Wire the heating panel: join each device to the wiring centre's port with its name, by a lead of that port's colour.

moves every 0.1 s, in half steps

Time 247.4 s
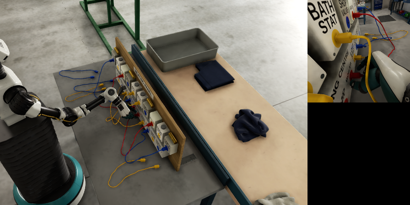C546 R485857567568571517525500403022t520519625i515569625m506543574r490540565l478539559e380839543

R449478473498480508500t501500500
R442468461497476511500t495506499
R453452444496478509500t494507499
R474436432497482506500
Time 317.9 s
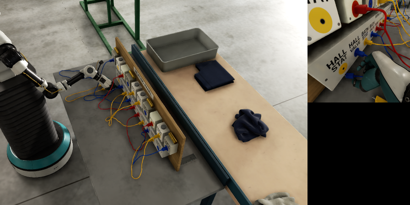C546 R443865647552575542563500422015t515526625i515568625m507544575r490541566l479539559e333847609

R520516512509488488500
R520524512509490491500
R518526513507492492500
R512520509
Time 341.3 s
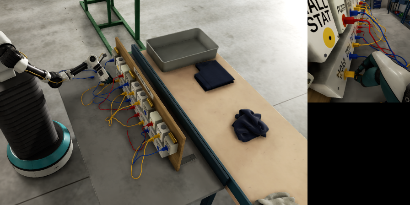C546 R441858650562577515524500403000t512540624i517554626m507545563r490542556l478542551e337840629

Rr500501499
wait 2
R508498510
R509498513
hold
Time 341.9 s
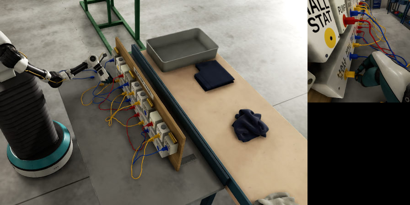C546 R441858650562577515523500403000t511540624i516554626m507545563r490542556l478542551e338840630

hold
R512500514t507523490i505475488
R514500517t506518494i504480492m500500501r500500501
Rt506519493i504479491l500499501
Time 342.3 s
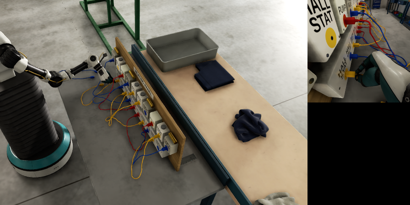C546 R441858650562577514523500403000t510541624i516556626m507545563r490542556l478542551e338839631

Rt506520492i504477490
R515500515t507520492i505475490m500500501
Rt507521491i505474489
Rt507522491i505473488l501500500
R510500510t507519492i505476489r500500501l501500501
R504498503t505505497i502490495m500499504r500500503l501499503
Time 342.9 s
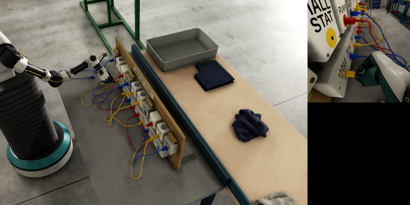C546 R441858651562577515523500403000t511542624i516556626m507545565r490542558l478541552e338839631

R501498497t505490500i500507499m500498505r500499503
R501498497501496497500t504485501i499512499m500500506r500498507l500498506
R500496496501492497500t504484501i499513500m500501504
R498494496499490498500t504486501m500501504r500499505
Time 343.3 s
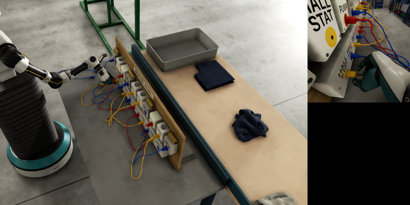C546 R442859650562576517527500404015t515526624i515568625m507544571r490540565l478539558e337841629

R492494493500488500500t501496500i500502500l500500502
R484492493500488500500t500501500
R477488487500486500500t499503500m499499501
R469482485500488500500
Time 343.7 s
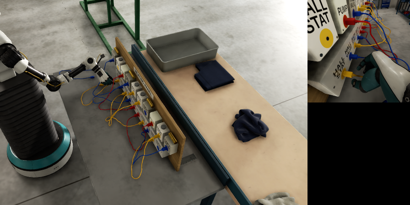C546 R439857648560577522535500406016t515525624i515568625m506544574r490540566l478539560e335844624

R462470480500490500500
R456454474500490500500
R457434467500492500500
R461416462
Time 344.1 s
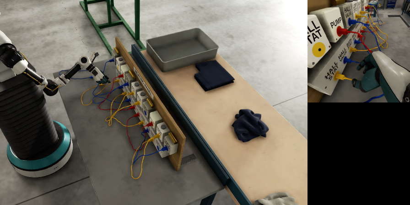C546 R431848643559577526540500408015t515526624i515568625m506543574r490540566l478539560e331848617

R452416471
R431434486500502500500
R411462504500504500500
R400490517500506500500
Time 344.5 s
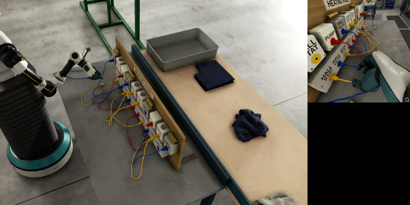C546 R417837640559576525539500408015t515526624i515568625m506543574r490540566l478539560e328849616

R411524529500506500500
R433560537
R462584539500504500500
R486594537
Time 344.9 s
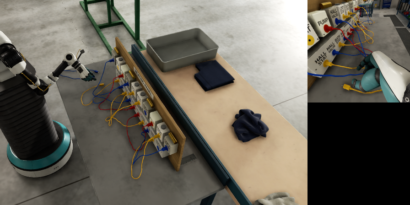C546 R406849647560576523536500407015t515526624i515568625m506543574r490540566l478539560e311854623

R505588534500502500500
R520572528
R524550519
R522532511
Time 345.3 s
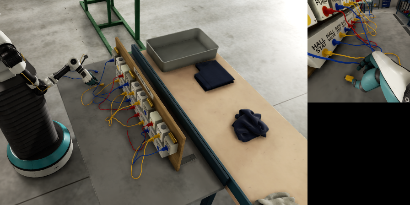C546 R410863652560577523535500406015t515526624i515568625m506543574r490540566l478539560e308854624

R513518507
hold
hold
R498496501
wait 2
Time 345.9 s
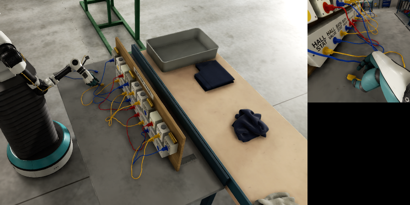C546 R411865652560576523536500407015t515526624i515568625m506543574r490540566l478539560e310854624

R505504504
R511514508500502500500
R515524510
R515530510
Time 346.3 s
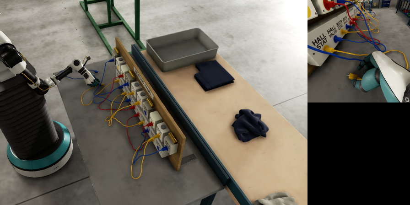C546 R413868653560577523535500406015t515526624i515568625m506543574r490540566l478539560e311854624

R508524507
R504514503
hold
hold
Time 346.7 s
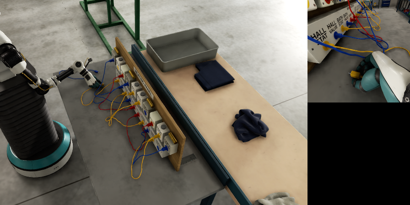C546 R415872654560577523535500406015t515526624i515568625m506543574r490540566l478539560e312853624

R498496501
Rt500504500i500496500
hold
Rt500504500i500496500
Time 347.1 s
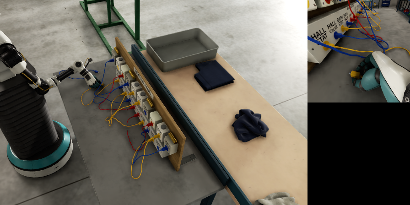C546 R415872654560577523535500406010t515529624i516565625m506543574r490540566l478539560e312853624

Rt500504500i500495500
Rt500504500i500495500
Rt500504500i500495500
Rt499504500i500495500
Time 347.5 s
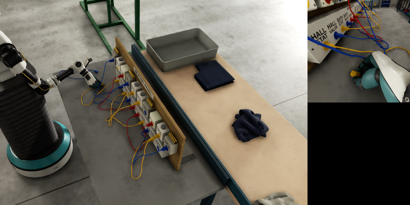C546 R415872654560577523535500406004t515532625i516561626m506543574r490540566l478539560e312853624

Rt500504499i501495499
Rt501513496i502486495m500500498r500500498l501501498
Rt502522492i504478491m501500497r500500497
Rt502525491i504476490r500500497l501501497
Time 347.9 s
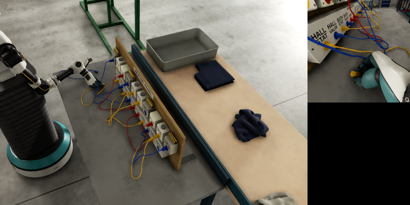C546 R415872654560577523535500406002t515534624i518558626m506543572r490540564l479540558e312853624

Rm500500497r500500497
Rm500500497r500500497l500500498
Rm500500497r500500497l500500498
Rm500500497r500500497l500500498
R497496499
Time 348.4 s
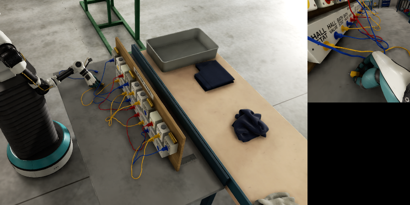C546 R415872654560577523535501406002t514534624i517559626m506543567r490540560l479540555e312853624

R489484497m500500497r500501497l500501498
R482466492
R478444489
R480428488m500501498r499501498l500501498
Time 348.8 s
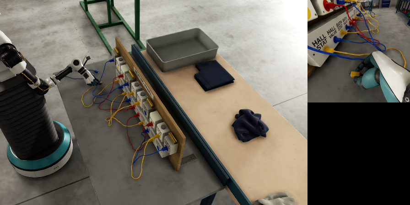C546 R412865653560577523535501406001t513535624i517559626m506543565r490541557l478541553e311854624

R484418488497502499500
R493412488
R505412488m500501499r500502499
R517412486
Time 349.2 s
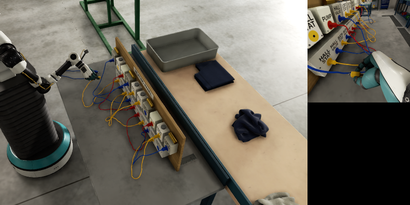C546 R412848650561577522534499406002t513535624i517559626m506545563r490543556l478542551e314852627

R531416485500498500500
R541422484
R548428483500498500500
R555434483500498500500
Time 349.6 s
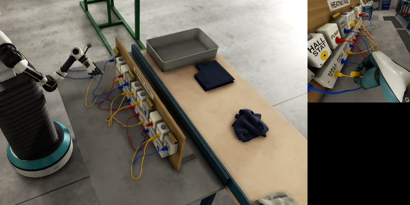C546 R420834647560577522535500406002t513535624i517559626m506545563r490543556l478542551e327847627

R561440487
R564446492499498498500
R563466502
R557486512500498500500
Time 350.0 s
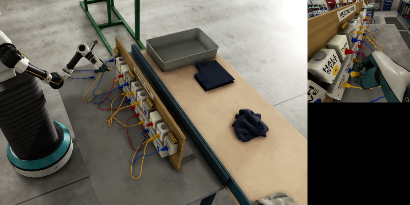C546 R434826646560577523536499407002t513535624i517559626m506545563r490543556l478542551e340839627

R543500515
R528500514
R513500507
hold
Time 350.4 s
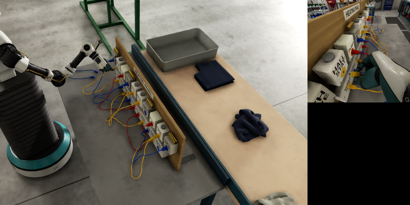C546 R439827648559577523537500407002t513535624i517558626m506545563r490543556l478542551e344836629

hold
hold
hold
hold
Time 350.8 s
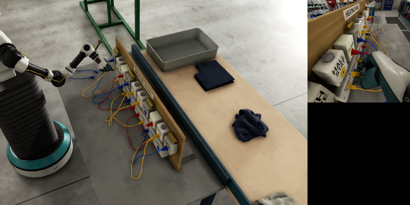C546 R439827648560577523537500407002t513535624i517558626m506545563r490543556l478542551e343836628

R496496502
hold
R496494502
hold
hold
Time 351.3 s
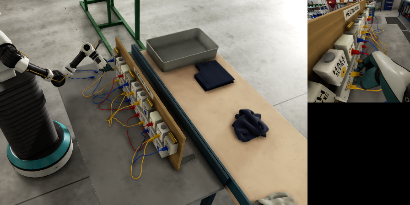C546 R439827648560577523537500407002t513535624i517558626m506545563r490543556l478542551e343836629

hold
R499496503502502499500
R500496504501508497500
R503496505501512497500
R504496507501516497500
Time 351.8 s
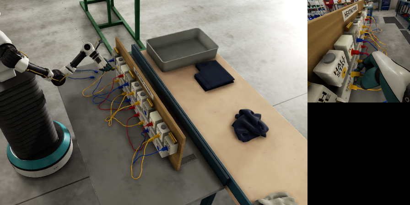C546 R440827649561576521533500405002t513535624i517558626m506545563r490543556l478542551e344835630

R504494507502514499500
R504496507500512500500
R505496504
R507496505
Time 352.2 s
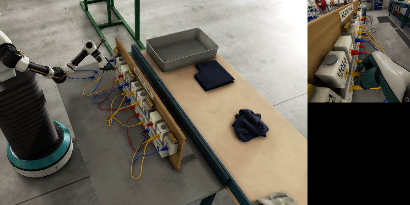C546 R441826650563576516525500403002t513535624i517558626m506545563r490543556l478542551e345832634

R507496505
R506496506500502500500
R506496506500504500500
R504496507500506500500
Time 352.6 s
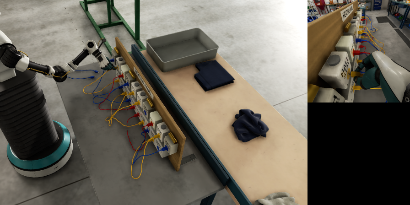C546 R443827651563576515524500403002t512535624i517559626m506545563r490543556l478542551e346830635

R504496507
R501496506501502497500t507523491
hold
hold
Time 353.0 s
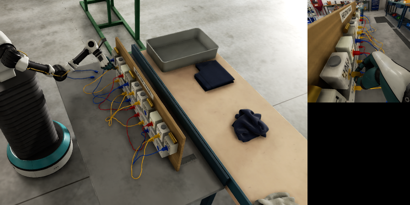C546 R443826651564576514521500402002t512535624i517559626m506545563r490543556l478542551e346830636

hold
R504500507500502500500t508531486i505467483
R509500511500506500500t509533484i506465481
R513500516500508500500t509534483i506464480
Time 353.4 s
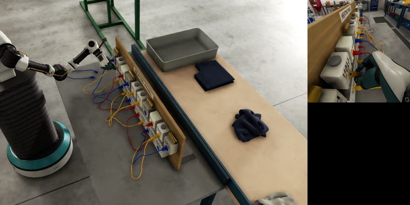C546 R444826651564576512519499402001t512536624i516559626m506545563r490543556l478542551e347829637

R516500516500506500500
R518500515
R520502516502500499500t510532484
hold
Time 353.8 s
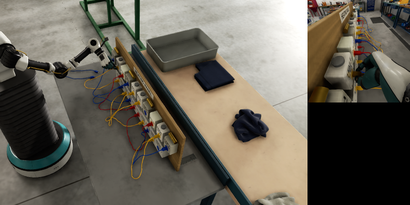C546 R446826652565576509515499401000t510538623i516561626m506545563r490543556l478542551e348825640

R512504514
Rt510531485
hold
hold
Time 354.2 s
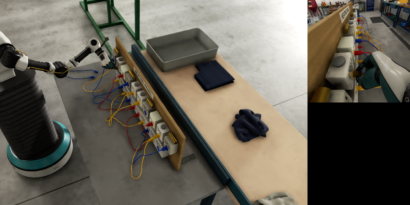C546 R446826653565576509515500401000t508539622i516561626m506545563r490543556l478542551e348825640

R509504513
hold
hold
hold
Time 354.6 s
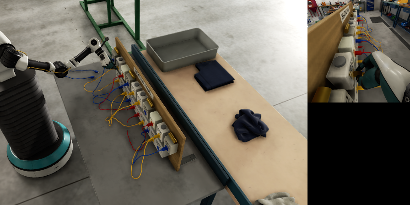C546 R446826653565576509515500401000t508540622i516562626m506545563r490543556l478542551e348825640

hold
R504500507t509522491i505470487
R501498502t503508498i501489497
R501498497500496500500t500499500i500501500
R502498495500494500500t500497500i500503500
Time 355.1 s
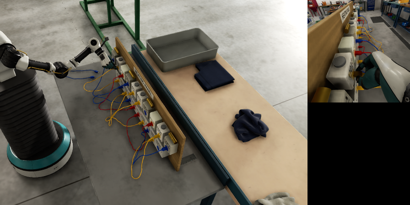C546 R446826653565576510516500401001t507539622i515563627m506545563r490543556l478542551e348826639

R501498493500492500500t501496500i500505500
R495496491500490500500t505489501i500507499m500499505r500498504l501498502
R488494491500488500500t508488501i500504499m500499504l500499503
R480490488500486500500t508490501m500499507r500498507l501498506
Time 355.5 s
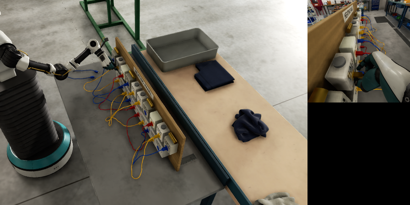C546 R446826652564576514522500402013t511528623i516569626m506544566r490541558l478540553e348828636

R470486487500486500500t503497501i499499500m500499507r500500504
R460484481500486500500t501501501m500500503r500500502l500500503
R444480474498482501500m500500502r500500502l500500502
R434476468498478501500m500500502r500500502
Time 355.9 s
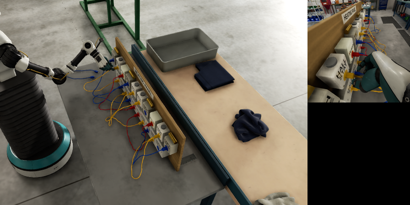C546 R439824648562576521532500405016t515525624i515569626m507544571r490541563l478540558e344834630

R438480470499478503500r500500502
R453488478501482502500m500500502r500500502l500500501
R474494489500490500500
R489498497r500499501
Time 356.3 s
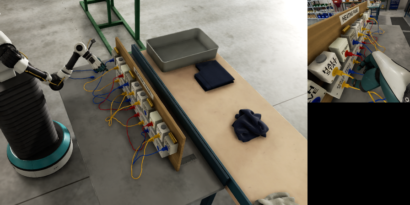C546 R430821643558576528544500410015t515526624i515569626m507543574r490541565l478539559e341840623

hold
hold
hold
B501503500
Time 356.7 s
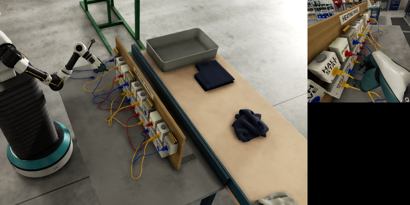C546 R430822644558576528544500410015t515526624i515569626m507543574r490540566l478539559e341840622

B504513499
B509527499
B514541498
B517551498
